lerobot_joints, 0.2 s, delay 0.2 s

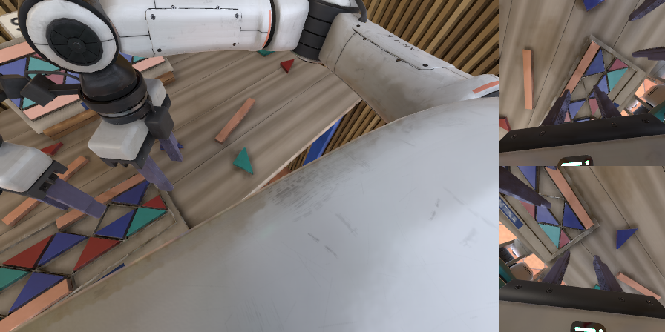R joints 87 14 -79 104 90 -100 36, 379 -1 922, 1 0 -100, 80 -60 0, 58. L joints 105 44 -99 116 -79 87 27, 393 166 922, -1 1 -100, -69 -72 0, 58. Torso joints 310. Base. Camera 128 -35 1264, 44 -27 -86, -52 -86 0
{"right_j1.pos": 87.5, "right_j2.pos": 13.9, "right_j3.pos": -79.1, "right_j4.pos": 103.7, "right_j5.pos": 89.7, "right_j6.pos": -100.4, "right_j7.pos": 36.5, "right_grip.pos": 46, "left_j1.pos": 105.3, "left_j2.pos": 43.9, "left_j3.pos": -99.1, "left_j4.pos": 116.3, "left_j5.pos": -79.1, "left_j6.pos": 87.2, "left_j7.pos": 27.5, "left_grip.pos": 45, "t1.pos": 310.4, "forward.pos": 0.0, "left.pos": 0.0, "turn_left.pos": 0.0}

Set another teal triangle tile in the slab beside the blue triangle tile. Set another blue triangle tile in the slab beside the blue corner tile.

{"right_j1.pos": 89.5, "right_j2.pos": 31.5, "right_j3.pos": -81.3, "right_j4.pos": 116.8, "right_j5.pos": 93.7, "right_j6.pos": -97.7, "right_j7.pos": 74.3, "right_grip.pos": 46, "left_j1.pos": 103.5, "left_j2.pos": 20.7, "left_j3.pos": -99.9, "left_j4.pos": 91.7, "left_j5.pos": -77.2, "left_j6.pos": 84.7, "left_j7.pos": 65.0, "left_grip.pos": 45, "t1.pos": 311.8, "forward.pos": -0.1, "left.pos": 0.0, "turn_left.pos": 0.0}
